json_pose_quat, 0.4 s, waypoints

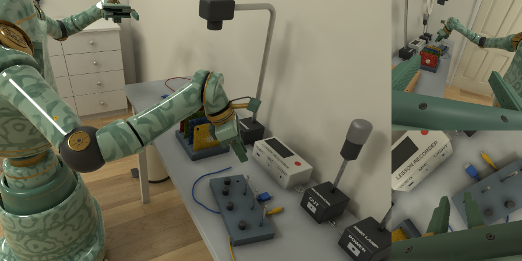R 600 -494 119, 45 -22 -87, -45 -90 -1, 24. L 428 206 328, 7 -100 -7, -100 -7 7, 110. Base. Camera 258 -960 558, 33 76 -55, 92 -38 4
{"right": {"position": [0.600, -0.494, 0.119], "rotation": [0.056, 0.940, -0.222, 0.252], "gripper": 0.024}, "left": {"position": [0.428, 0.206, 0.328], "rotation": [0.482, 0.551, -0.481, 0.483], "gripper": 0.110}, "base": [0.000, 0.000, 0.000]}

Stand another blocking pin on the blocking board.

{"right": {"position": [0.566, -0.535, 0.120], "rotation": [0.063, 0.936, -0.265, 0.224]}, "left": {"position": [0.428, 0.206, 0.329]}}
